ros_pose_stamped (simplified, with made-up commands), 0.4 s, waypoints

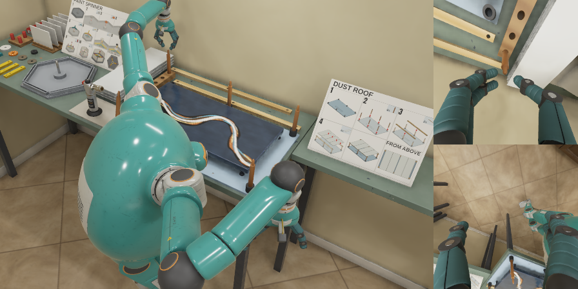R 216 -442 1136, 0 0 -100, -93 37 0, 126, tips 0 -75 146, 12 74 147, -12 74 147. L 294 814 1048, 9 16 -98, -84 55 1, 26, tips 0 22 145, 12 -21 147, -12 -20 146. Base. Camera -171 -968 2000, 29 70 -65, 93 -36 3
right_pose: {position: {x: 0.2156, y: -0.4417, z: 1.1355}, orientation: {x: -0.561, y: 0.828, z: 0.001, w: 0.000}}
right_gripper: {position: 0.1261}
right_thumb: {thumb_x: 0.0000, thumb_y: -0.0748, thumb_z: 0.1457}
right_index: {index_x: 0.0115, index_y: 0.0741, index_z: 0.1467}
right_middle: {middle_x: -0.0115, middle_y: 0.0738, middle_z: 0.1465}
left_pose: {position: {x: 0.2937, y: 0.8138, z: 1.0478}, orientation: {x: -0.474, y: 0.876, z: 0.048, w: 0.080}}
left_gripper: {position: 0.0258}
left_thumb: {thumb_x: 0.0000, thumb_y: 0.0220, thumb_z: 0.1453}
left_index: {index_x: 0.0115, index_y: -0.0214, index_z: 0.1468}
left_middle: {middle_x: -0.0115, middle_y: -0.0205, middle_z: 0.1461}
base: {forward: 0.0000, left: 0.0000, turn_left: 0.000}

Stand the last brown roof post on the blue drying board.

right_pose: {position: {x: 0.2160, y: -0.4418, z: 1.1355}, orientation: {x: -0.561, y: 0.828, z: 0.001, w: 0.000}}
right_index: {index_x: 0.0115, index_y: 0.0742, index_z: 0.1464}
right_middle: {middle_x: -0.0115, middle_y: 0.0731, middle_z: 0.1465}
left_pose: {position: {x: 0.2960, y: 0.8184, z: 0.9787}, orientation: {x: -0.479, y: 0.874, z: 0.040, w: 0.075}}
left_gripper: {position: 0.0255}
left_thumb: {thumb_x: 0.0000, thumb_y: 0.0216, thumb_z: 0.1452}
left_index: {index_x: 0.0115, index_y: -0.0220, index_z: 0.1467}
left_middle: {middle_x: -0.0115, middle_y: -0.0206, middle_z: 0.1461}
base: {forward: -0.0001, left: 0.0000, turn_left: 0.000}
